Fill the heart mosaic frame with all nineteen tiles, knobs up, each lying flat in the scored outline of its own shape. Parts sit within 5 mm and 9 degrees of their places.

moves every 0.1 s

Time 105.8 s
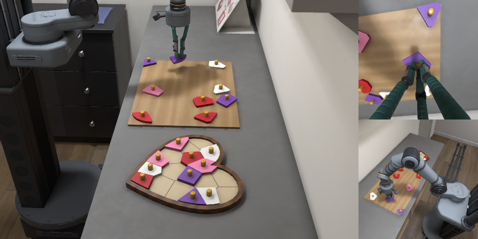C534 R503687643500600501440500580014e460572633

R540497448500464500500
R541500447500463500500
R541501446500462499500
R541501447500462499500
R541500448500463499500
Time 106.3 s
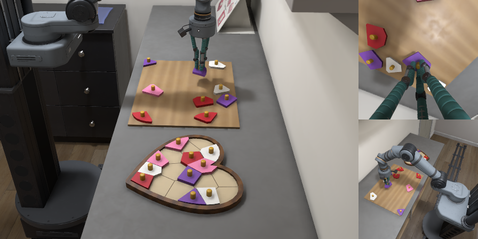C534 R525687614499600501403499523014e473583612

R539500450500464498500
R534500457500470498500
R527500466500476498500
R518500479499484499500
R510499489499492499500
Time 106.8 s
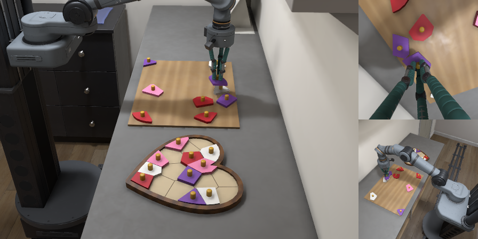C534 R540687596500600501402500478014e482599599

R505499496499497499500
hold
hold
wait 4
R500500501
hold
